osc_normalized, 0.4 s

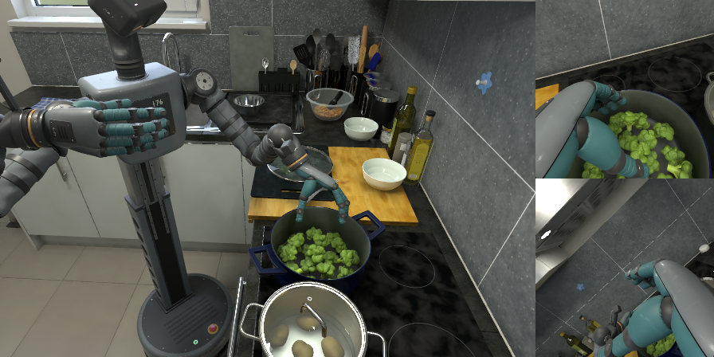R 393 -119 494, -8 99 -11, 99 9 10, 96, tips 15 -12 123, 21 106 124, 4 106 125, -13 107 122, -28 104 102. L 565 188 179, 36 -35 -86, -70 -71 -1, 88, tips 15 5 125, 21 -98 126, 3 -98 125, -13 -98 122, -28 -104 102. Camera 918 -301 722, -60 54 -59, 67 75 0

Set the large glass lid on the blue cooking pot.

[-0.003, 0.009, 0.002, 0.000, 0.000, 0.000, -1.00, 0.000, 0.000, 0.000, 0.000, 0.000, 0.000, 0.000, 0.000, 0.000, 0.000, 0.000, 0.000, 0.000, 0.000, 0.000, -0.264, 0.499, 0.045, -0.021, -0.034, 0.184, -0.83, 0.000, 0.000, 0.000, 0.000, 0.000, 0.000, 0.000, 0.000, 0.000, 0.000, 0.000, 0.000, 0.000, 0.018, 0.009]
